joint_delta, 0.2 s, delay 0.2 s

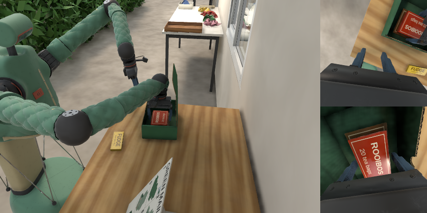R joints 100 33 -99 97 -82 85 -26, 807 -76 39, 0 0 -100, -100 2 0, 99. L joints 128 35 -117 120 103 -71 83, 668 75 148, 21 2 -98, 10 -99 0, 45. Torso joints 461. Base. Camera 866 -1099 753, -5 85 -53, 100 5 0

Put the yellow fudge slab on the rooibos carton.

R523499506497521516497500 L472461529487509504395511 T502 B500500500
